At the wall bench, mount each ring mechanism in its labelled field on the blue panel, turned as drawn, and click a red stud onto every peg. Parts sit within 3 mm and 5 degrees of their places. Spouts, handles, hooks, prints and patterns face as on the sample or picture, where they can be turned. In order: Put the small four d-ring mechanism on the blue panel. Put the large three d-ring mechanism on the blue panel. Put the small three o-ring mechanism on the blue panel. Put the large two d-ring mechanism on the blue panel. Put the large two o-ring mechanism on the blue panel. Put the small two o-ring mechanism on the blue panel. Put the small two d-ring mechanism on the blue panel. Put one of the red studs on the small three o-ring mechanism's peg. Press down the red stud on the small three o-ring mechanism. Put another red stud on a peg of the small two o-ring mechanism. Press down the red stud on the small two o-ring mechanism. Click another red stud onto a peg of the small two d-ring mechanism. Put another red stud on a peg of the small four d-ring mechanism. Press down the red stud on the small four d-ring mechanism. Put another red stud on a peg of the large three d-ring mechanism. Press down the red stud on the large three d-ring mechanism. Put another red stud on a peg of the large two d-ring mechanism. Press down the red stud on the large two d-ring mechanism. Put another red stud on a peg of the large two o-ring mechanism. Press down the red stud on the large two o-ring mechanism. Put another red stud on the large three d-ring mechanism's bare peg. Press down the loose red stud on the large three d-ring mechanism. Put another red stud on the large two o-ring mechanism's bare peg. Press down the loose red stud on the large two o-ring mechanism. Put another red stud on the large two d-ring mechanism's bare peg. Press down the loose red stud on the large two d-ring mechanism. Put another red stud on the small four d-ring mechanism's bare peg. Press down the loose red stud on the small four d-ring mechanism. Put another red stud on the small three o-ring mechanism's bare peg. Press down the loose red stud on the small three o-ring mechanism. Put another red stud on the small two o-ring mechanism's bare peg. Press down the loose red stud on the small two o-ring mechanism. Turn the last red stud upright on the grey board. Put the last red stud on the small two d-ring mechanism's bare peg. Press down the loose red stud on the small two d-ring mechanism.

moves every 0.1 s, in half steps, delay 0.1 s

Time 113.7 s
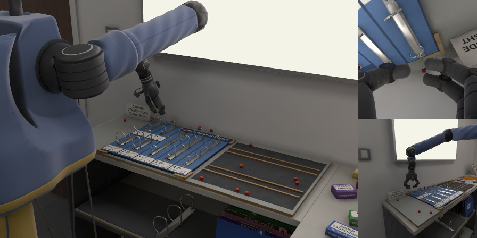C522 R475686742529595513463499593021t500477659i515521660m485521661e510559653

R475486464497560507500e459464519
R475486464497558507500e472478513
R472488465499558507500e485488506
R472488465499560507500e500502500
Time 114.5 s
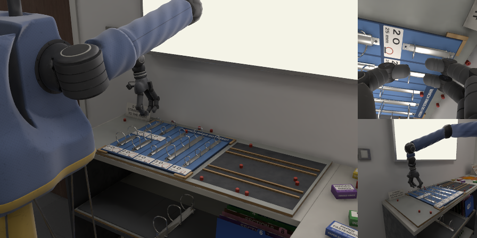C522 R464681726519598491549499587022t500476659i515522660m485521661e506552655

R490496490500518503500e529570493
Re511540499
hold
R496496499498500499500
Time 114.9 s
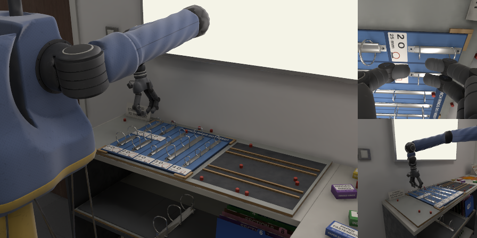C522 R463681724515598489559500581022t500476659i515522660m485521661e512563653

hold
hold
R500498500500500500500
hold
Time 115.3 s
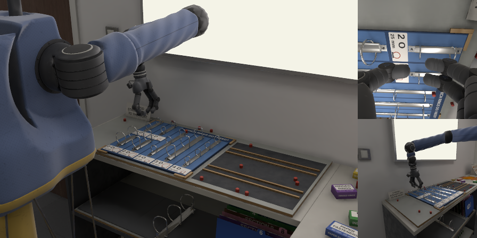C522 R462681724515598488559500581022t500476659i515522660m485521661e512563653

hold
hold
R507500511497478500500t500499500i500502500m500502499e477462510
R518500522496454499500e453418516
R521498528496444499500m500502500e442406518
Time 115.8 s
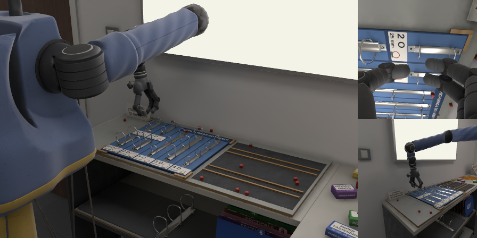C522 R463681725516598489554501584023t500476659i515522660m485522660e510559654

R523498526496442499500t500499500e453434514
R524498527497442497500
R527500527497442497500e491498505
R526502526495442496500e495502503
